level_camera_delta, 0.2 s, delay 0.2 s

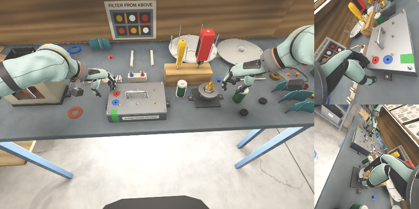R 237 366 327, 0 100 0, -91 0 41, 13, tips 13 22 104, 13 58 106, 6 37 62. L -186 427 376, 0 100 1, -67 1 -75, 42, tips 12 -13 105, 20 -66 105, 8 -68 106. Base. Head -3 46. Camera 1349, 0 81 59, 100 0 0

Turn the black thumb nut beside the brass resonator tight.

R498500501500500500501t500500500i500500500m500500500 L475502533499499500497t500499500i500500500m496506499 B500500500
